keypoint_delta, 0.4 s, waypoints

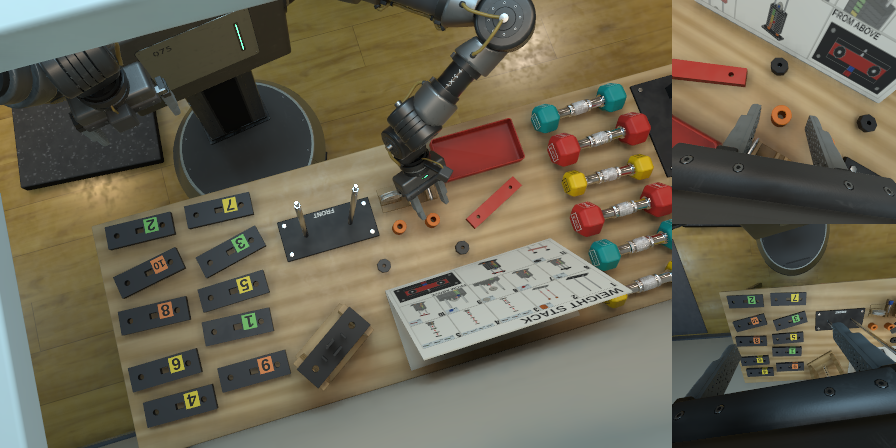R -307 819 315, 0 100 0, 91 0 42, 110. L 225 1222 270, 39 75 -54, -82 0 -58, 54. Base. Camera 1311, 0 98 18, 100 0 0

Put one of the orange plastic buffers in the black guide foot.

R499500500 L521540494474490487487490465
